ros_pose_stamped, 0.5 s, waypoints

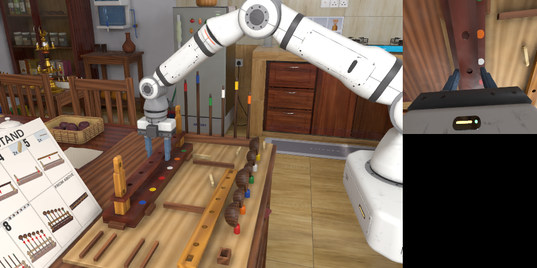R 711 -160 86, 0 0 -100, -100 9 0, 49. Base. Camera 393 785 542, 17 -92 -36, -98 -18 -1
pose: {position: {x: 0.7115, y: -0.1596, z: 0.0860}, orientation: {x: 0.674, y: -0.739, z: -0.003, w: 0.000}}
gripper: {position: 0.0494}
base: {forward: 0.0000, left: 0.0000, turn_left: 0.000}

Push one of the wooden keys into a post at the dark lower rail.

pose: {position: {x: 0.7075, y: -0.1654, z: 0.1060}, orientation: {x: 0.674, y: -0.738, z: 0.002, w: 0.001}}
gripper: {position: 0.0496}
base: {forward: -0.0001, left: 0.0001, turn_left: 0.001}
